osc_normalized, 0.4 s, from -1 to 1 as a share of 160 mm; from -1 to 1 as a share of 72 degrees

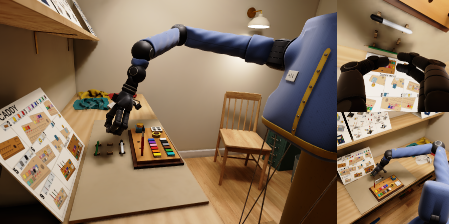R 859 -116 905, 38 23 -89, -44 90 5, 16, tips 0 -20 159, 15 19 160, -15 19 160. Base. Camera 740 645 1237, -15 -94 -30, -99 13 8

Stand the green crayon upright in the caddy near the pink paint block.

[0.199, -0.059, -0.100, -0.234, 0.071, 0.513, 0.79, 0.000, 0.000, 0.000, 0.000, 0.000, 0.000, 0.000, 0.000, 0.000, 0.000, 0.000, 0.000]
